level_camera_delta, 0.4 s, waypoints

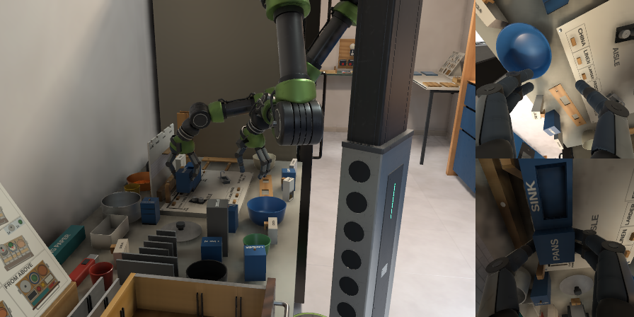R -198 548 1429, 2 100 -1, 98 -2 -17, 44, tips 0 -30 145, 12 31 146, -12 31 146. L 46 490 1316, 0 100 0, -78 0 63, 65, tips 0 42 146, 12 -41 147, -12 -41 147. Base. Camera 640, 0 32 95, 100 0 0

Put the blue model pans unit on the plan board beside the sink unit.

R500506500501500500485t500520495i500481495m500481495 L500500500500500500501t500500500 B500500500
